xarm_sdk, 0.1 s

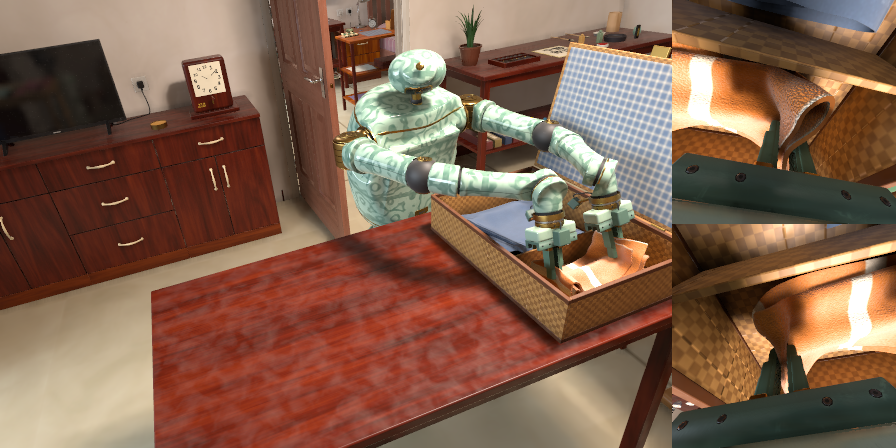R 742 -71 861, 34 -10 -94, 17 98 -4, 10. L 773 123 855, 40 -1 -92, 16 98 6, 13. Base. Camera 1289 -930 1596, -76 40 -51, 51 85 -10
right.set_servo_cartesian([741.6, -70.9, 861.4, -177.4, 20.4, 170.9])
right.set_gripper_position(73)
left.set_servo_cartesian([772.6, 123.0, 855.2, 176.2, 23.1, 169.0])
left.set_gripper_position(99)
base.move(0.0, 0.0, 0.0)

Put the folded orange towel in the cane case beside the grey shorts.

right.set_servo_cartesian([742.2, -70.7, 850.5, -176.2, 20.7, 171.2])
right.set_gripper_position(49)
left.set_servo_cartesian([773.1, 126.2, 844.5, 175.2, 22.8, 168.9])
left.set_gripper_position(55)
